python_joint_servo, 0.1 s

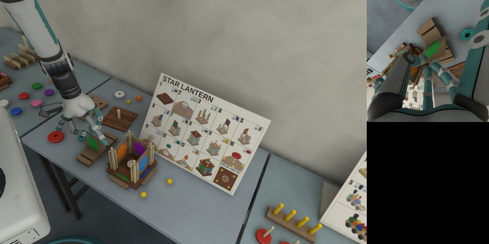R joints -50 33 128 -31 31 53, 348 239 120, 12 -27 -96, 90 43 0, 16, tips 0 -16 147, 113 -37 129, 9 13 147, -9 13 147, -112 -36 129. Torso joints 784. Base. Camera 214 -346 755, 50 51 -70, 79 -59 13
arm.servo_j([-0.870, 0.567, 2.226, -0.542, 0.542, 0.922])
arm.gripper.move(0.016)
arm.move_thumb(0.000, -0.016, 0.147)
arm.move_index(0.113, -0.037, 0.129)
arm.move_middle(0.009, 0.013, 0.147)
arm.move_ring(-0.009, 0.013, 0.147)
arm.move_little(-0.112, -0.036, 0.129)
torso.move(0.784)
base.move(0.000, 0.000, 0.000)

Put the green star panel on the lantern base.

arm.servo_j([-0.870, 0.600, 2.217, -0.566, 0.520, 0.947])
arm.move_index(0.113, -0.037, 0.128)
arm.move_little(-0.113, -0.036, 0.129)
